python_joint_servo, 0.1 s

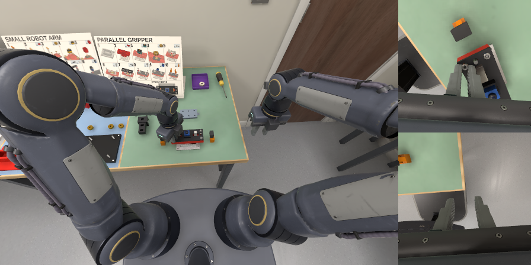R joints 14 1 18 120 -23 62 15, 337 -249 172, 0 0 -100, 0 -100 0, 32. L joints -39 32 -18 114 -13 43 91, 384 77 80, 1 0 -100, 85 -53 1, 9. Torso joints 431. Base. Head -4 58. Camera 41 -6 671, 53 -4 -85, -7 -100 0
right.servo_j([0.245, 0.022, 0.309, 2.086, -0.408, 1.090, 0.261])
right.gripper.move(0.032)
left.servo_j([-0.673, 0.561, -0.316, 1.994, -0.230, 0.752, 1.587])
left.gripper.move(0.009)
torso.move(0.431)
base.move(0.000, 0.000, 0.000)
head.move(-0.071, 1.014)

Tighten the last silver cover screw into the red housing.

left.servo_j([-0.574, 0.541, -0.199, 2.003, -0.318, 0.764, 1.197])
left.gripper.move(0.007)
